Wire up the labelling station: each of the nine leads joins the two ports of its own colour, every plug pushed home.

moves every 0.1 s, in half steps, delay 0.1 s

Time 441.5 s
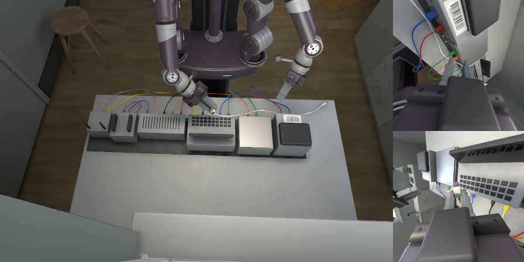C567 R519747378570567474428566477015e475657439 L591744388471588463451453426022e570653452

L563516517524466497500
L563516517522466497500
L563518519522466497500
L565520519522466497500
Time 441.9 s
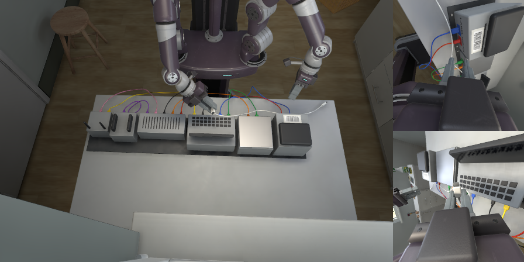C567 R519747378570567474428566477015e475657439 L604747392480594472471467410022e575653448

L567518519520466497500
L567518519518464497500
L565520521518464497500
L567520521516464497507
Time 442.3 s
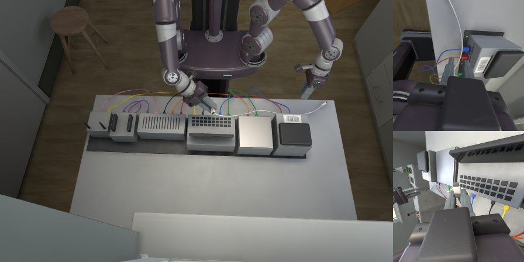C567 R519747378570567474428566477015e475657439 L618752396487597481495480402022e582654443

L569522519516464495500
L567524519516464495500
L567524519514462495500
L567526521514462495500
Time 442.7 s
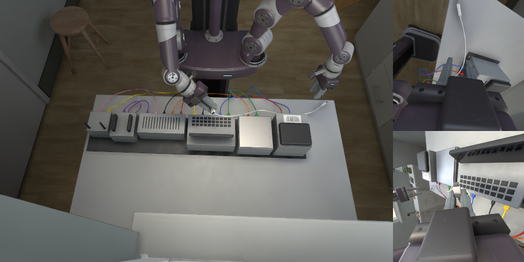C567 R519747378570567474428566477015e475657439 L631756399493599488517490402029e589657440

L567528521512462495500
L567530521512462495500
L567530519512462495500
L561526517510466496500
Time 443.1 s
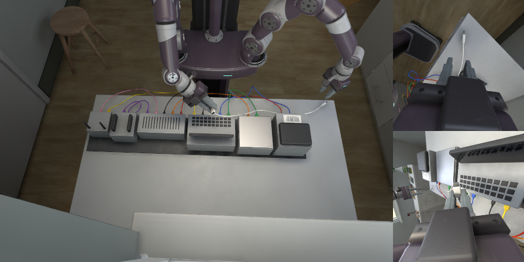C567 R519747378570567474428566477015e475657439 L648763404497600497547499412029e602663435

L547520514506474494500
L529512511504484496500
hold
L502498502500498498500
